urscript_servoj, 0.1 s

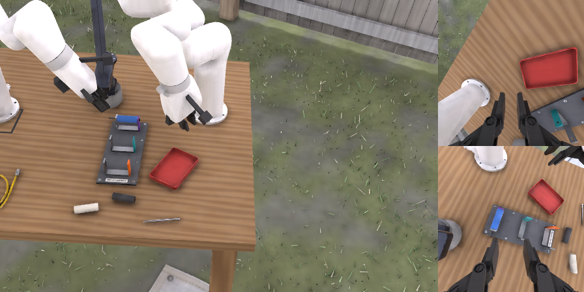R joints 56 -27 15 164 55 21 -82, 191 22 981, 0 53 -85, 97 22 13, 40. L joints -39 -76 60 160 44 90 21, 252 261 960, -15 19 -97, 65 -72 -24, 19. Camera 1184 256 1816, -70 7 -71, 5 100 5
servoj([0.9825, -0.4797, 0.2600, 2.8551, 0.9551, 0.3594, -1.4311]) # right
rq_move(139) # right
servoj([-0.6784, -1.3183, 1.0489, 2.7909, 0.7680, 1.5697, 0.3624]) # left
rq_move(200) # left

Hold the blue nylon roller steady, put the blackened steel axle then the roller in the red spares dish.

servoj([1.1660, -0.3920, 0.2789, 2.8676, 1.2691, 0.1152, -1.5156]) # right
servoj([-0.6577, -1.3428, 1.0942, 2.7776, 0.8252, 1.6538, 0.5456]) # left
